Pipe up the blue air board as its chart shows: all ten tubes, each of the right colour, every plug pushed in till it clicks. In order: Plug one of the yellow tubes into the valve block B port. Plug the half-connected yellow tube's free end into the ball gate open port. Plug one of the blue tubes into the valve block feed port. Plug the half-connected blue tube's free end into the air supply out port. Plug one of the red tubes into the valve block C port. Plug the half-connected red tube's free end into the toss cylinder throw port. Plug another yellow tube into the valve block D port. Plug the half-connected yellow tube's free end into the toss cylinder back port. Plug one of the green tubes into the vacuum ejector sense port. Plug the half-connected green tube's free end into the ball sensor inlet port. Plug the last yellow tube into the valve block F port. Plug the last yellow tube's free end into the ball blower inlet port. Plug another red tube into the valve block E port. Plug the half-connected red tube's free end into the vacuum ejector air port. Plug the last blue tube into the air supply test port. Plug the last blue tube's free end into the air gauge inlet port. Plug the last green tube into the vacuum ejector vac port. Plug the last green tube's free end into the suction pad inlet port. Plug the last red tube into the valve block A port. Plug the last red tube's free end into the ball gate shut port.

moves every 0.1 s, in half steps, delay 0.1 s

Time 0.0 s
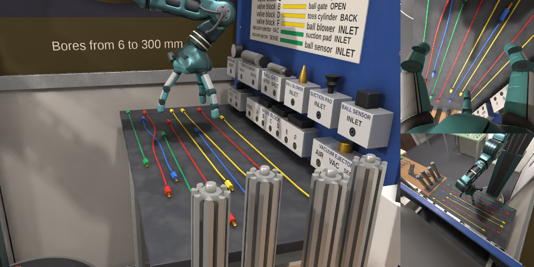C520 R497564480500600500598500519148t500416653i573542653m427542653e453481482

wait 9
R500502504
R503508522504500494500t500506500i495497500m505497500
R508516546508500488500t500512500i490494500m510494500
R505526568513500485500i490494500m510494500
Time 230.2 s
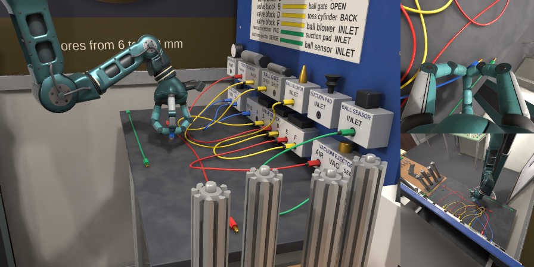C520 R483583478505585447418473449002t500490636i506503633m491505636e415550463

Rt500507496i495497497m509495493
Rm510494493
Rt500508495i494496496m511494492
R500496502500498500500t500509494i493496495m512493491
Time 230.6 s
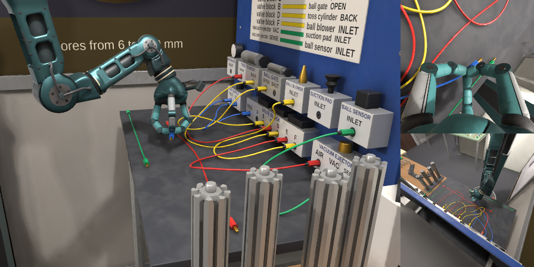C520 R483583478505585447418473449001t500490636i505503634m491505637e415550463

R501482506500488500500i492496494m512493490
R500470516500478498500t500510493i492495493m513492489
R501462532500472498500t500511493i491495493m514492489
R499460548498466498500t500511492i491495492m514492488
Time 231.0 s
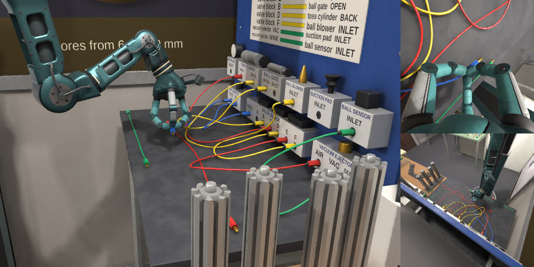C520 R484577481513585448426474438001t500490636i505503634m491505637e415550463

R501460562498462498500i490494491m515491487
R505462569500462498500t500512491i489494491m516491486
R508464573500462498500
R510466575498462498500t500513490i488493489m517490485
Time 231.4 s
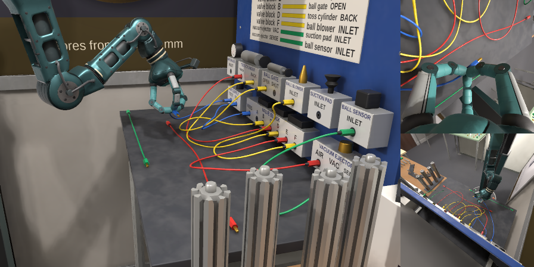C520 R485569495529584454445475420001t500490637i505503634m491505637e418549468

R510468575498462500500t500514490i487493489m518490484
R512470576500462500500t500514489i487492488
R516470576500462498500t500515489m519489483
R518470574500460498500t500515488i486492487m520489482
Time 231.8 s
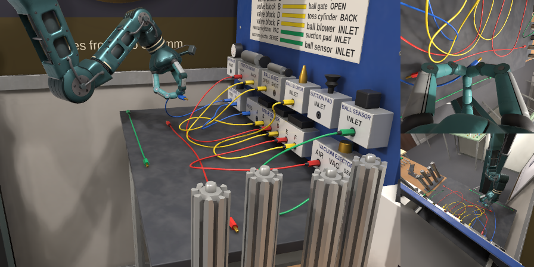C520 R488562512542583462469474409001t500490637i505503634m491505637e422547476

R520472573498460498500t500516488i485491486m520488481
R523474571498462498500t500516487i484491485m521488480
R524476573498462498500t500517486i484491484m521488479
R526478573500462498500i483490483m522487478
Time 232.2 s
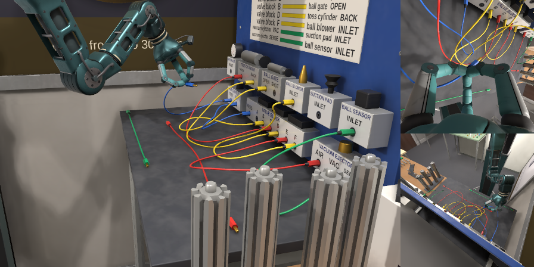C520 R493557528552581474495473404000t500490637i505503634m491505638e428543484

R526482573500460498500t500518486
R528486573500460498500t500518485i482490482m523487477
R528492575498462498500t500519484i482489481m523486476
R528496575498462498500i481489480m524486475
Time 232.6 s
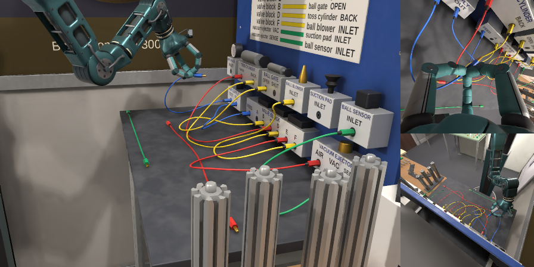C520 R499554544559580489522471407000t500491637i505503634m491505638e434538491

R528502577500460498500
R530506576500460498500
R532510574500462498500
R537510568500462498500
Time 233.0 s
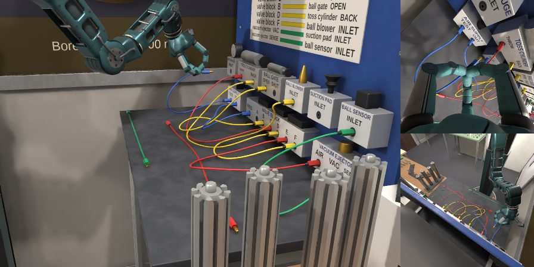C520 R505555561561579505546470417000t500491637i505503634m491505638e440532497

R538510556500464498500
R538510544500470498500
R535506530502476500500
R528502517502482500500
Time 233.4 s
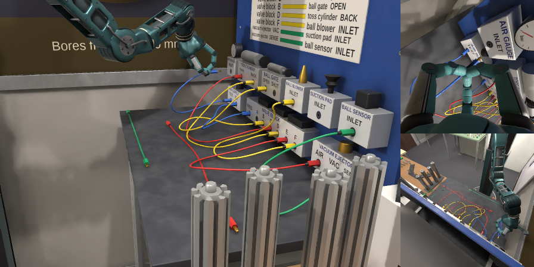C520 R513557571559579518563469429000t500491637i505503635m491505638e447524502

R517500506502490500500
Rt500516488i485492486m520488481
R500500500t500515489i487492487m519489483
hold
